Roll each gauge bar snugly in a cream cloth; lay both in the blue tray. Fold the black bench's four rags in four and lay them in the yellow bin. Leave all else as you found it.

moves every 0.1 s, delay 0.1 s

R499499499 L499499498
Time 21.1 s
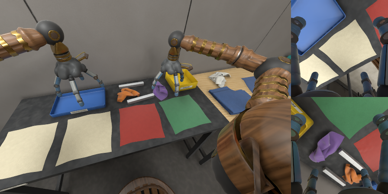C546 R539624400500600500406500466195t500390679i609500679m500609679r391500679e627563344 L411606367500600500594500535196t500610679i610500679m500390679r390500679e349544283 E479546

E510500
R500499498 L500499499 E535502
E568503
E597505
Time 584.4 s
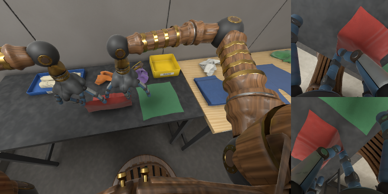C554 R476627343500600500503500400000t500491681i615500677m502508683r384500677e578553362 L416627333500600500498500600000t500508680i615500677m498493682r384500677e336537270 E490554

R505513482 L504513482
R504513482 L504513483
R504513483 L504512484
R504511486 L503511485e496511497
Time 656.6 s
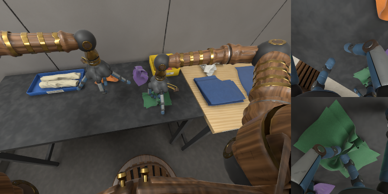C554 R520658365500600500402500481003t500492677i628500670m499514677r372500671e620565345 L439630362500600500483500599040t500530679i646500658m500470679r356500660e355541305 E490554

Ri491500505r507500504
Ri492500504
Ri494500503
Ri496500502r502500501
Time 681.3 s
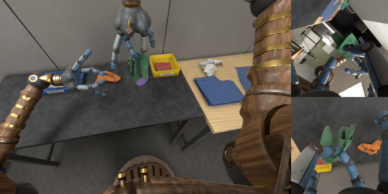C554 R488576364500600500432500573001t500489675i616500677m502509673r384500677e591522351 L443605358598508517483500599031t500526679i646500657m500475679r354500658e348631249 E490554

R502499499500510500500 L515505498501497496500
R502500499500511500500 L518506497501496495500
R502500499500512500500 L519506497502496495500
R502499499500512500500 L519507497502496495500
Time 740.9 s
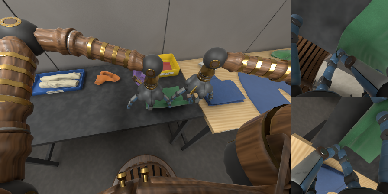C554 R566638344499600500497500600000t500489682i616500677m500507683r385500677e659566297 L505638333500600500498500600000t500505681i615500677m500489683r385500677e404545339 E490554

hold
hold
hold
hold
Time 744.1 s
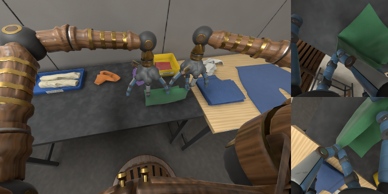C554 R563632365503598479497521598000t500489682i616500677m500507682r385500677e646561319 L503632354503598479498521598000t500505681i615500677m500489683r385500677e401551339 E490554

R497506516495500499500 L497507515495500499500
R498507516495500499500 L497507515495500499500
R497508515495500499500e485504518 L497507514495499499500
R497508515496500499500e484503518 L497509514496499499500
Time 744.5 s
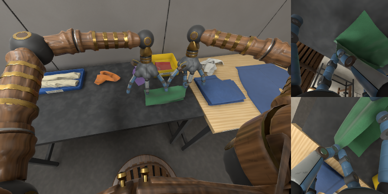C554 R563637373504595470498530595000t500489682i616500677m500507682r385500677e640564327 L502636360505595471498530596000t500505681i615500677m500489683r385500677e403557340 E490554

R497509515496500498500 L497510514496500499500
R497510514495500498500 L498511513495500499500
R497511513495500499500e482498517 L498510513495500499500e507509501
R498512512496500499500e482490517 L498512512495500499500e511518504
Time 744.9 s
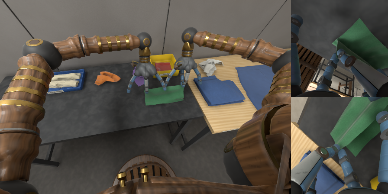C554 R562641378505593463498537593000t500489682i616500677m500507682r385500677e635566332 L502641366506593464498536593000t500505681i615500677m500489683r385500677e406562341 E490554

R498511512496500499500e482496516 L498512510495500500500
R498512512496500499500 L498513509496500500500
R498513511496500499500 L498514510496500499500
R498513510496499499500 L498514509496500499500
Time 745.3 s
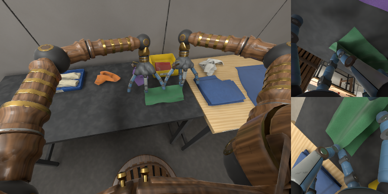C554 R561646384506590457499544590000t500489682i616500677m500507682r385500677e628564338 L501646371507590457499543590000t500505681i615500677m500489683r385500677e410567342 E490554

R498511509496499499500 L498512508496500499500
R498509507497500499500 L498509506497500499500
R498506505498500499500 L499506504498500500500
R499503503499500499500 L499504502499500500500
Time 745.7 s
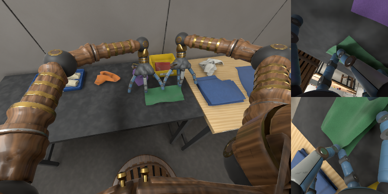C554 R561651388507587451499549587000t500489682i616500677m501507682r385500677e622569343 L501651374508587451499549587000t500505681i615500677m500489682r385500677e415573342 E490554

hold
R500500499
hold
hold
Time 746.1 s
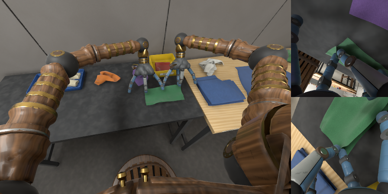C554 R561652389508586450499550587000t500491681i616500677m502507683r385500677e620569344 L501652375508587451499549587000t500505681i615500677m500489682r385500677e416574343 E490554

hold
hold
Rt500518490
Rm498473485
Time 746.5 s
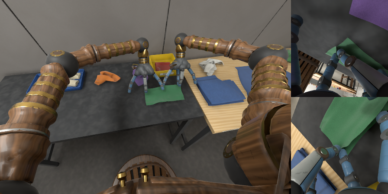C554 R561652389508587451499550587000t500491681i616500677m502508683r385500677e621569344 L501652375508587451499549587000t500505681i615500677m500489682r385500677e416574343 E490554

hold
hold
R499499499
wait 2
L499500499
R499500500 L499500500
R499501501 L499501501
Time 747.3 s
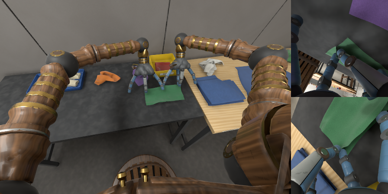C554 R561652389508587450499550587000t500492681i616500677m502508683r385500677e620570344 L501652375508587451499549587000t500505681i615500677m500489682r385500677e416574343 E490554

R499501501 L499502501
R499502501 L499502501
R499502501 L499502501
R499501501 L499502501
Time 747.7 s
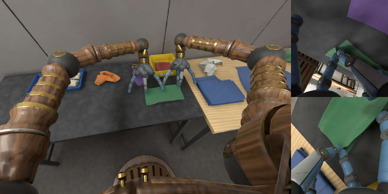C554 R561653390508586450499550587000t500492681i616500677m502508683r385500677e619570345 L500653376508587451499549587000t500505681i615500677m500489682r385500677e417575343 E490554

R499500501 L499501500
R499500500 L499500500
R499500499 L499500500
hold
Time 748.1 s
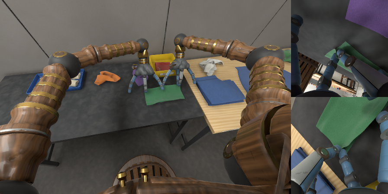C554 R561654391508586450499550587000t500492681i616500677m502508683r385500677e619571345 L500654377508587451499549587000t500505681i615500677m500489682r385500677e417575343 E490554

R499499499
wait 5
R499498499t500516490m498474485r499500500 L499498499t500483491i501500499m500525485r499500499
R499497500t500508493i509500495m498484491r491500496 Lt500492495i509500495m500515489r491500495
R499497500t500494497i520500488m498503496r480500489 L499498500t500507498i520500488m500497496r480500489
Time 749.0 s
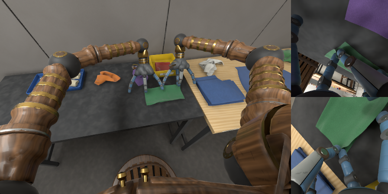C554 R561654391508587450499550587000t500490681i617500676m502507682r382500676e619571345 L500654377508587451499549587000t500505681i618500676m500489682r383500676e418575343 E490554

R499497500t500488498i523500486m498510495 L499497500t500517498i527500483m500484499r480500488
Rt500486499i517500489m498517495r484500489 Lt500519499m500488497r484500489
R499497500t500489500i512500490m499520498r486500489 L499497499t500515499i512500491r487500490
Rt500496500i507500494m500512501 L499497500t500505499m500497499
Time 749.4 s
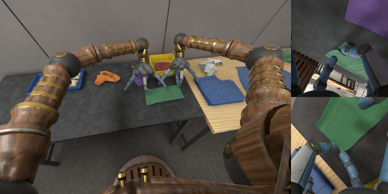C554 R560653391508587450499550587019t500478679i640500663m500517677r363500664e619571345 L500653378508587451499549587025t500522680i643500660m500478679r362500664e418574343 E490554

R499497500m500504502 Lr494500495
Lt500499500
Rt500501500 L499499499
hold
hold
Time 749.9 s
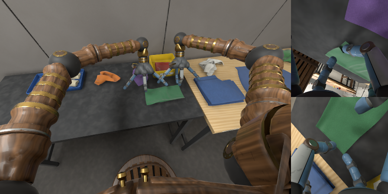C554 R560653392508587450499550587029t500476679i646500658m500524679r354500658e618570345 L500653378508587451499549587029t500524679i645500658m500476678r354500657e418574343 E490554

R499493500t500497500m500503500e494487504 L499491500t500503500m500497500e505502501
R499486501t500494500m500506500e492476506 L498483502t500506500m500494500e504494501
R498478502 L491477501501501500500
R497475501501499501500 L484475500503503500500
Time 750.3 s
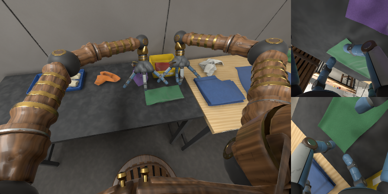C554 R560648392508587451499550587038t500471679i646500658m500529679r354500658e617563346 L499647379508587451500549587038t500529679i645500658m500472678r354500657e417571343 E490554

R496478499504496502500e502487498 L475478496506505500500
R496483496508493503500e507487495 L466483492508506500500
R494485494509491504500e510488492 L462486491509506499500
R494485493509491504500 L461487491509506500500
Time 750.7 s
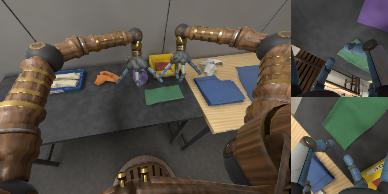C554 R559641392508591459490542590040t500470679i646500658m500530679r354500658e620558344 L487640378505592460507540592040t500530679i645500658m500470679r354500657e406565340 E490554

R495486493509492504500 L461486491509506500500
R495486494509492504500 L462486491509507500500
R494486493508491504500 L462487491509507500500
R494486493508491504500 L462487491508507500500
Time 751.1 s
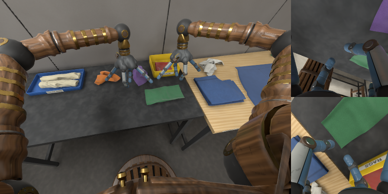C554 R557635391508596473476528593040t500470679i646500658m500530679r354500658e626552339 L471634375502596474516526595040t500530679i645500658m500470679r354500657e387557333 E490554

R494486493509492504500 L462487491508506500500
R495486493509492504500 L462487491509506500500
R495487493509491504500 L462487491509507500500
R494487493508491504500e512504490 L463488491508506500500
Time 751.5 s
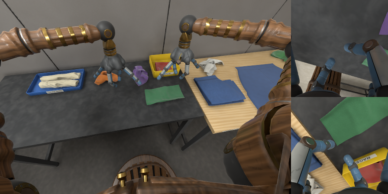C554 R554629389505599487462514591040t500470679i646500658m500530679r354500658e632549334 L454629372500599488526512596040t500530679i645500658m500470679r354500657e371551322 E490554

R495488494507493504500e511507491 L467489492507505500500
R496491495506495503500 L473491493506505500500
R497494496504496502500 L480494495504503500500
R498495497503497502500 L487495497503502500500
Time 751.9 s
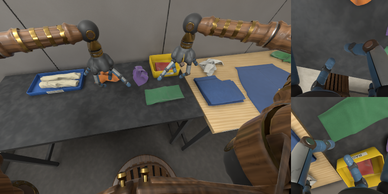C554 R552625387500600499452501588040t500470679i646500658m500530679r354500658e638550329 L440624370500600499534501594040t500530679i645500658m500470679r354500657e356547309 E490554

L494497498
hold
hold
R501498499 L506502503500499500500t500499500m500501500
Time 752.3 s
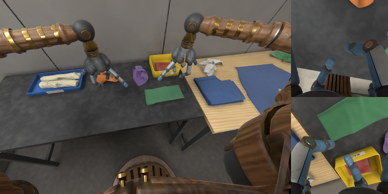C554 R552624387499600500451500587040t500470679i646500658m500530679r354500658e639550327 L438624370500600500535500594040t500530679i645500658m500470679r354500657e355546307 E490554

R502496498500501500500 L513504508500497500500t500497499i499500500m500504499r501500501
R503495498500503500500 L520506512500496500500t500499500i500500499m500501500r500500501
R504494497500504500500 L526507516500495500500t500498499i500500499m500503499r501500501
R505493497500504500500 L530508519500495500500t500501501i505500496m500499501r499500500
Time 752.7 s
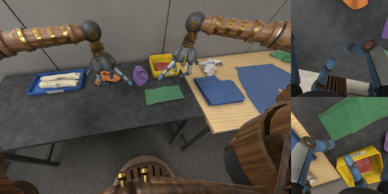C554 R553623387499600500453500588040t500470679i646500658m500530679r354500658e639550327 L445626374500600500531500595036t500528678i641500662m500472678r354500658e360547312 E490554

R506492497500504500500 L532509519501495500500i505500496
R506492497500504500500 L532509519501494500500
R505492497500504500500 L532509520501494500500i503500497
R505492497500504500500 L532509520501494500500
